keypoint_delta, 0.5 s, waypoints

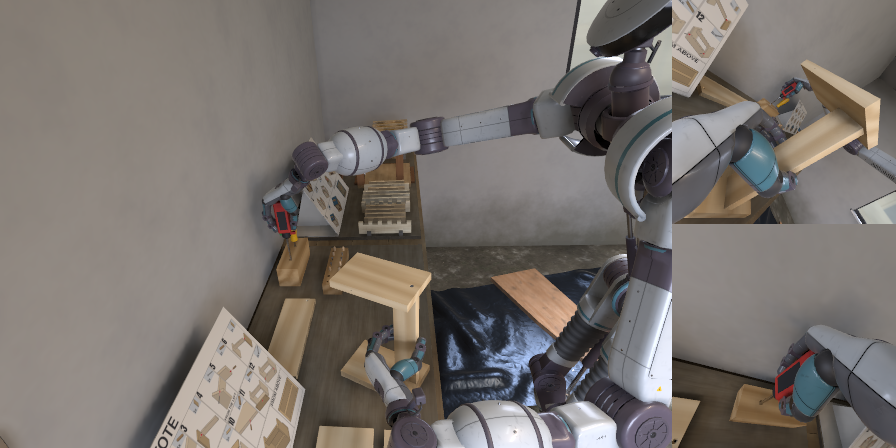R -232 665 1189, -1 100 1, -92 -1 38, 35, tips 9 28 151, 31 79 154, 8 88 155. L 89 719 722, 55 1 83, 83 1 -55, 48, tips 22 -24 153, 30 -93 155, 6 -93 155. Base. Camera 1704, -5 49 87, 100 9 0

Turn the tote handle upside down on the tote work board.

R500485500486500506513501494t509540488i499478491m499483494 L500499500488501509513501492t505459487i500528492m501516495 B500500500
